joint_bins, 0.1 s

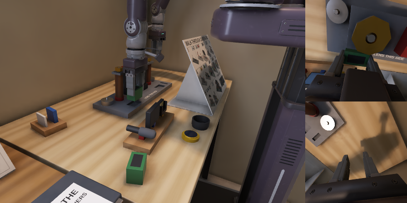R joints 17 37 45 67 -1 31 105, 470 -317 151, 0 -1 -100, 86 -51 0, 36. L joints -13 53 23 102 10 2 -2, 387 110 79, -1 -1 -100, -8 -100 1, 55. Torso joints 825. Base. Camera 86 725 331, 32 -86 -40, -93 -37 5

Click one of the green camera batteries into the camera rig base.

128 128 128 128 128 128 128 97 128 129 130 126 129 128 127 122 128 128 128 128
